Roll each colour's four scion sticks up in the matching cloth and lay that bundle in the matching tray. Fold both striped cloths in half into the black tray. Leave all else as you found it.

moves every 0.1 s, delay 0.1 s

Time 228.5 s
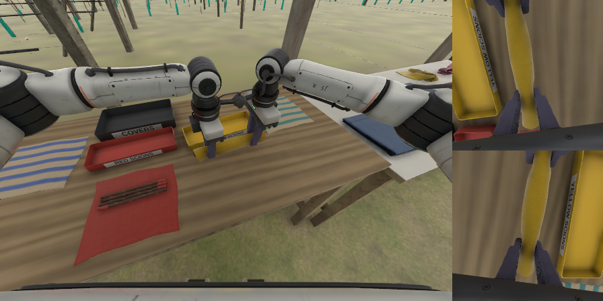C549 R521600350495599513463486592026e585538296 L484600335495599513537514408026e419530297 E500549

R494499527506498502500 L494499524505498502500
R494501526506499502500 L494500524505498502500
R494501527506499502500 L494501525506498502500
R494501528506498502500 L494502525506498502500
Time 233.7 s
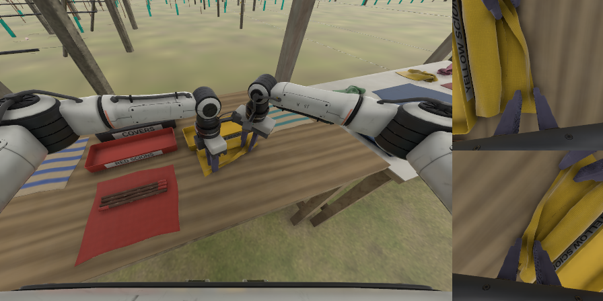C549 R520615352495599513418489555024e582544296 L486617329500600500550500413024e419541297 E500549

R500500500500500500493 L499501502500500500492
L499501502
R500500500500500500497 L498501502500500500490
L498501502
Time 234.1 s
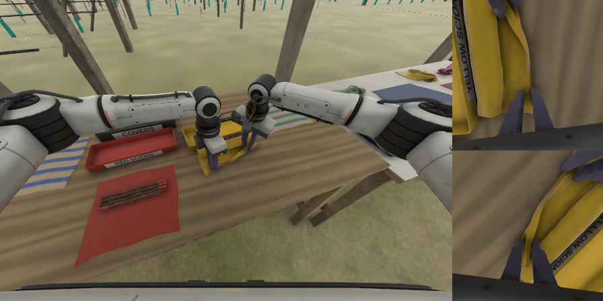C549 R520615352495599513418489555014e582544296 L486617329500600500549500413014e419541297 E500549

R500499500500500500497 L498501502500500500496
L499501502
L499501502
hold
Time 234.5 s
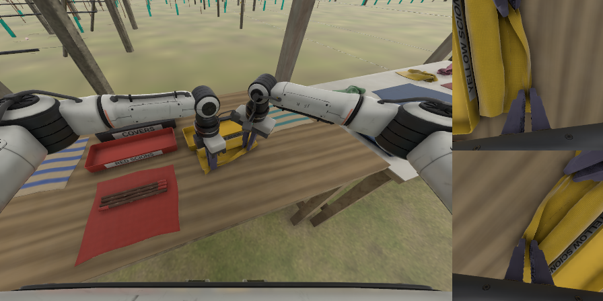C549 R520615352495599513418489555011e582544296 L486617330500600500549500413010e419541297 E500549

hold
R500500500500500500497 L499501501501500500497
hold
L499501501500500500503
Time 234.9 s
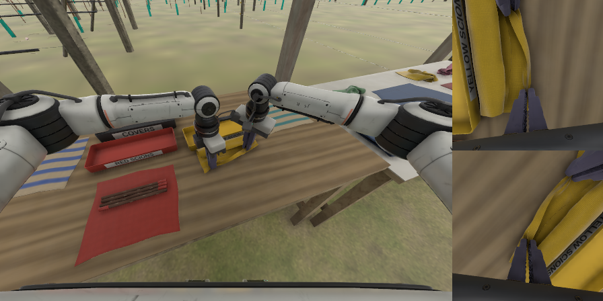C549 R520615352495599513418489555006e582544296 L486617330500600500549500413005e419541297 E500549

hold
hold
R500500500500500500497 L499501501500500500497
hold
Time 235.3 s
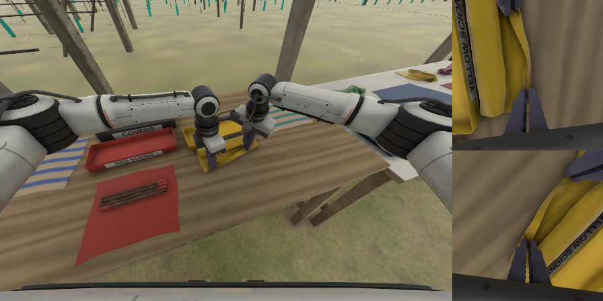C549 R520615352495599513418489555002e582544296 L486617330500600500549500413006e419541297 E500549

R500500500500500500505 L499501501500499500497
L499501501500499500506
hold
hold
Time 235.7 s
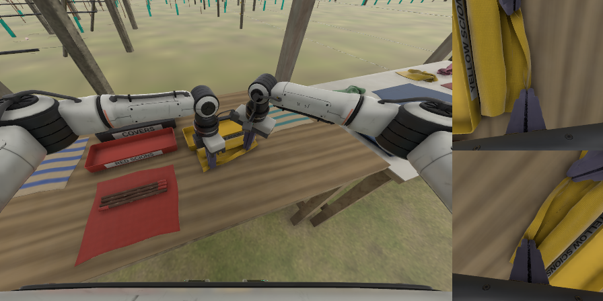C549 R520615352495599513418489555004e582544296 L485617330500600500550500413003e418541297 E500549

R501500500500500500495 L500501500500500500495
hold
hold
hold
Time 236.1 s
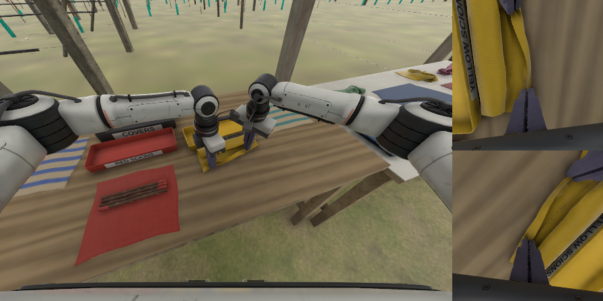C549 R520615351495599513418489555002e582544296 L485617330500600500550500413002e418541297 E500549

hold
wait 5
R502496497497507500500 L500497500500501500500
R505491494495513500500 L500493500500502500500
R507492493495515500500 L500492500500503500500
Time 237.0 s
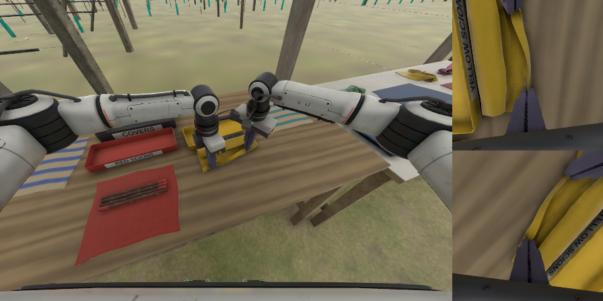C549 R521613350496599510423491564002e582543296 L486616330500600500548500412002e418541297 E500549

R507496493495516499500 L500494499500503500500
R506500493495516499500 L500496499500503500500
R505502492496516499500 L500497498500502500500
R506504491497516499500 L501498498500502500500
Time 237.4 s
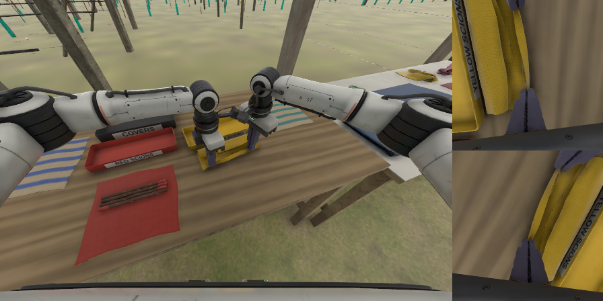C549 R524612347499600504441497581002e582543296 L486614330500600500545500411002e418540297 E500549

R506505490497515500500 L501499497500503501500
R506504488497511500500 L501500494
R505502486498507500500 L502500491500502500500
R505502483499504499500 L503501486
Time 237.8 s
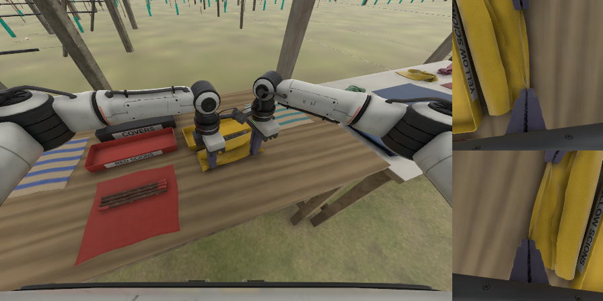C549 R526614342500600500456500590002e585544295 L486614327500600500542500409002e418540297 E500549

R506502480500502499500 L504502481
R506501478500502500500 L505502477
R506501477 L506502475499501500500
R506501477499501500500 L506501475e499497500
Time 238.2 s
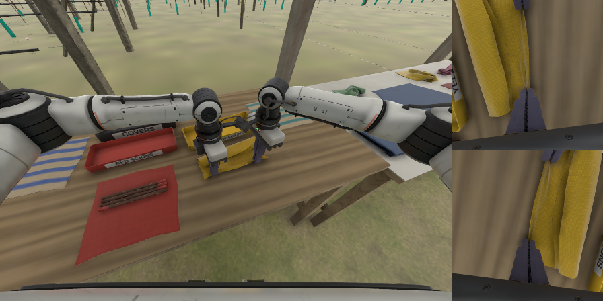C549 R528614332500600501459499591002e592544292 L489614318500600500541500409002e417540296 E500549

R506502478 L505501477
R505501479 L505501478
R505501479 L505501479
R505501479 L505501479
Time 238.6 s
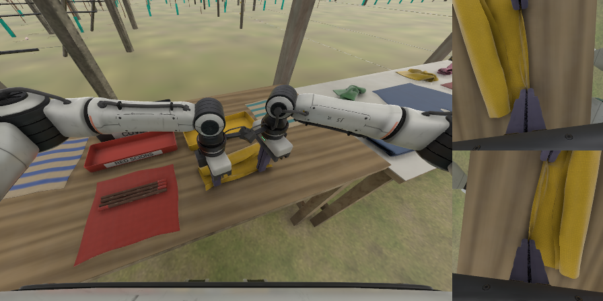C549 R531614322500600500459500591002e598545289 L491614308500600500541500409002e417539296 E500549

R506501479 L505501479
R506500479 L505500479
R505500480 L504500480
R503501488 L502500487
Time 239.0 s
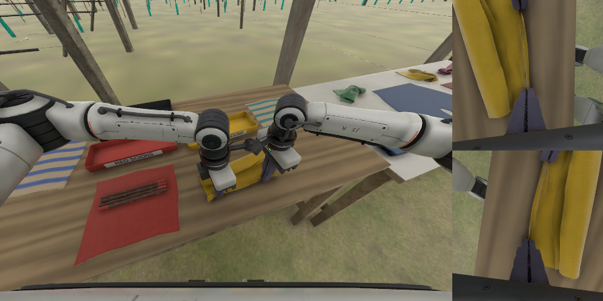C549 R533615313500600500459500591002e603545286 L493614299500600500541500409002e418540297 E500549

R501501496
hold
hold
R499493502500499500500 L500497501500499500500
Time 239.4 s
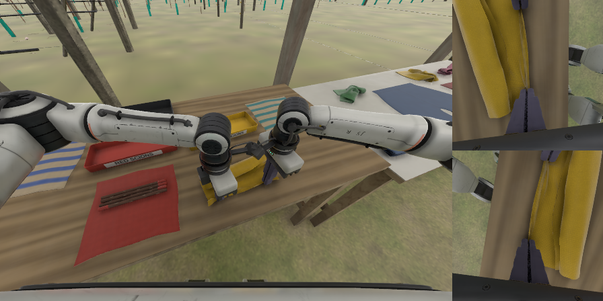C549 R533615312500600500459500591002e604545286 L493614298500600500540500409002e418540297 E500549

R498486504500498500500 L499494502500498500500
R497484505500497499500 L498493503500497500500
R497486506500497499500 L498493504500497500500
R497487506500498500500 L497493505500497500500
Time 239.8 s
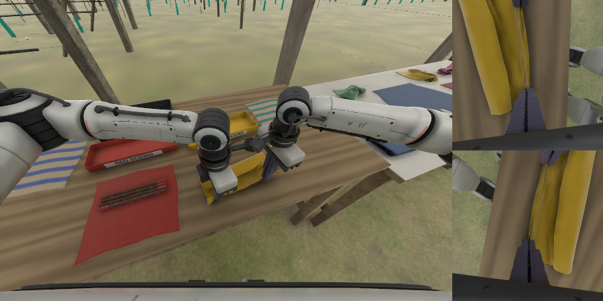C549 R532609314500600499456501590002e602542287 L493612299501600500544499410002e418539297 E500549

R497488507500499500500 L497493505
R495488508499499499500 L497493505499499500500
R494489510 L497493505498500500500
R495490511499500499500 L496493506
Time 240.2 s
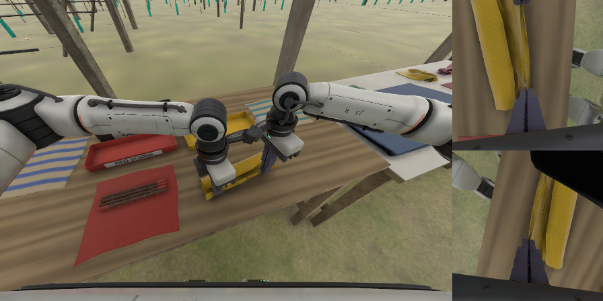C549 R530603318501600498454502589002e598540289 L492608301501600498546498411002e416538296 E500549

R495490510498500499500 L496493507498500499500
R494491511 L496493508
R494492512499500499500 L495494507
R494492512 L495494507499500500500
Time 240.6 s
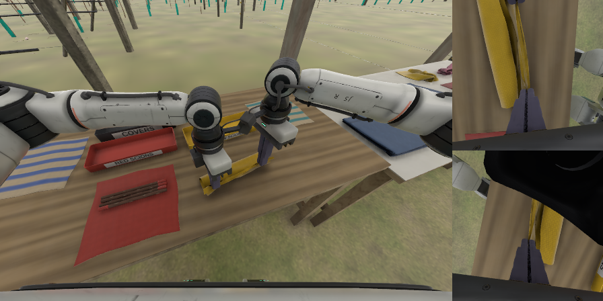C549 R527599323502600496454505589002e593538292 L490606304502600496546496411002e414537296 E500549

R494493512499500499500 L495494508498500499500
R494494512499500499500 L495495509
R493495512499501499500 L495495509499500500500
R493495512499500499500 L495495509498500500500
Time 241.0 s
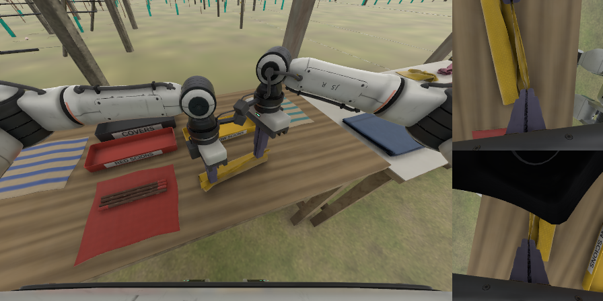C549 R524596329503600493455508589002e587536295 L488603309503600494545493411002e412536295 E500549

R493496513499500499500 L495496509498500499500
R493497513498500499500 L494497509498500499500
R494497512 L494498509498500499500e496497499
R496498508 L497499506
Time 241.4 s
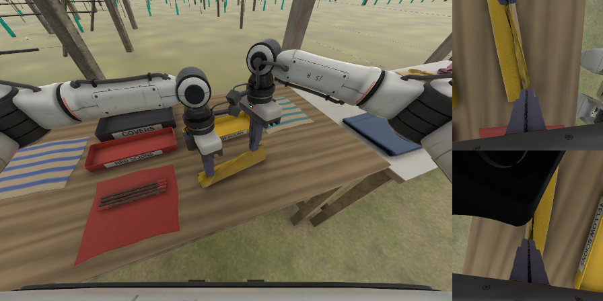C549 R521595333504599491455510589002e580535297 L485602312505599491545490412002e411536294 E500549

hold
hold
hold
hold
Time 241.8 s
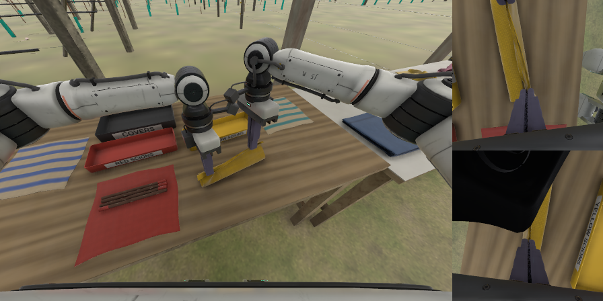C549 R521595334504600491455510589002e579535297 L485602313505599491545490412002e411536295 E500549

R497502506498500499500 L497501504499500499500
R494504512497500498500 L495502508497500499500
R493506513497500498500 L494503509496500499500
R493507513498500498500 L495503508497500499500
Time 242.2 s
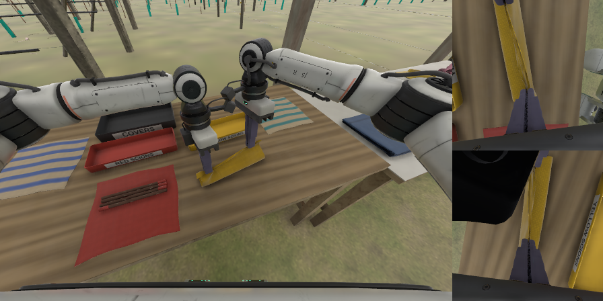C549 R519597338506599487455514588002e573535299 L484603315506599487545486412002e411537294 E500549

R494508512498500498500 L495504508497500498500
R494508511497500498500 L495506507497500498500
R494510511497500498500 L496507507497500498500
R495511511497500498500 L496508506497500499500
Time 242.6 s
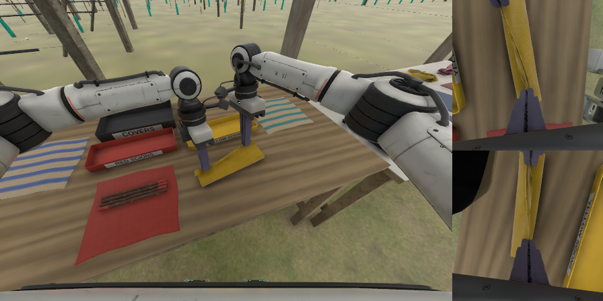C549 R516601343509598482455520587002e561537300 L482605319509598483545480413002e410539294 E500549

R496512509497500498500 L497508505497500499500
R496513507498500498500 L497509505497500499500
R498512506 L497508504497500499500
R499511504500500499500 L498507504
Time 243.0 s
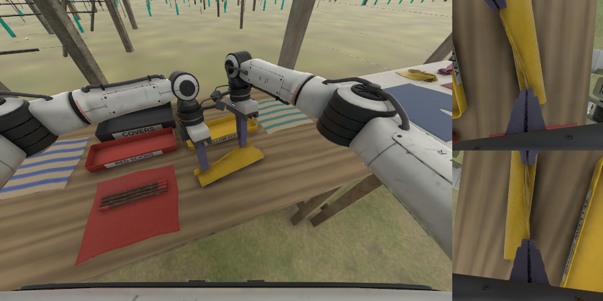C549 R514607346511597478456524586002e550539299 L480609321511597478545475414002e410542294 E500549

R499510503 L498506504
R499510502499500500500 L498505503
R500511501 L498504502499500499500
R500511500 L498504502
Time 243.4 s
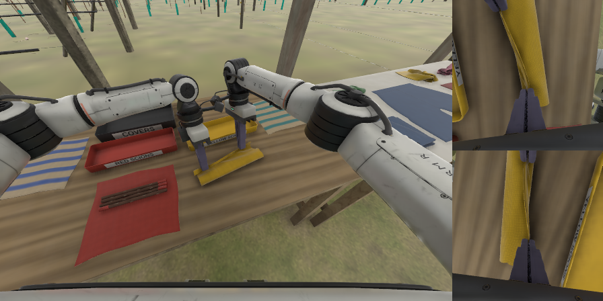C549 R514612347511597477456526586002e546541299 L480611323512597477544474414002e411543294 E500549

R500511500500500499500 L498503502
R500510500 L499503502
R500506500 L499502501
R501502500
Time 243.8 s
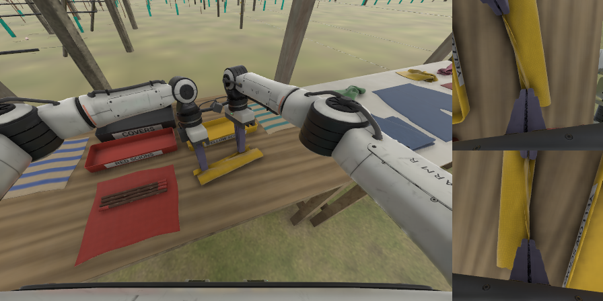C549 R514615347512597477456526586002e545543298 L479612323512597477544474414002e411544294 E500549

hold
hold
hold
hold
